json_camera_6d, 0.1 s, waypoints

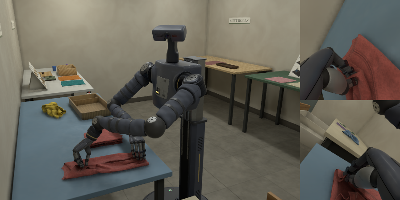R -38 298 1370, 16 96 -22, 25 -25 -94, 0, tips 13 43 125, 22 51 126, 4 53 126, -13 47 122, -28 49 109. L -332 318 1310, 11 99 7, 98 -12 15, 1, tips 16 -34 124, 22 -50 126, 6 -50 126, -13 -47 121, -28 -49 109. Base. Camera 724, -1 -96 -30
{"right": {"position": [-0.038, 0.298, 1.370], "rotation": [0.956, -0.097, 0.278, 0.246, -0.255, -0.935], "gripper": 0.000, "thumb": [0.013, 0.043, 0.125], "index": [0.022, 0.051, 0.126], "middle": [0.004, 0.053, 0.126], "ring": [-0.013, 0.047, 0.122], "little": [-0.028, 0.049, 0.109]}, "left": {"position": [-0.332, 0.318, 1.310], "rotation": [-0.156, -0.051, 0.987, 0.981, -0.123, 0.148], "gripper": 0.001, "thumb": [0.016, -0.034, 0.124], "index": [0.022, -0.050, 0.126], "middle": [0.006, -0.050, 0.126], "ring": [-0.013, -0.047, 0.121], "little": [-0.028, -0.049, 0.109]}, "base": [0.000, 0.000, 0.000]}

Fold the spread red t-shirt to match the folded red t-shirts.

{"right": {"position": [-0.038, 0.298, 1.369], "rotation": [0.956, -0.099, 0.278, 0.245, -0.254, -0.936], "gripper": 0.000, "thumb": [0.020, 0.084, 0.102], "index": [0.019, 0.028, 0.115], "middle": [0.005, 0.040, 0.119], "ring": [-0.012, 0.048, 0.122], "little": [-0.028, 0.049, 0.109]}, "left": {"position": [-0.323, 0.304, 1.280], "rotation": [-0.155, -0.051, 0.987, 0.981, -0.124, 0.148], "gripper": 0.000, "thumb": [0.021, -0.073, 0.104], "index": [0.018, -0.027, 0.113], "middle": [0.005, -0.038, 0.120], "ring": [-0.013, -0.048, 0.122], "little": [-0.028, -0.049, 0.109]}, "base": [0.000, 0.000, -0.001]}
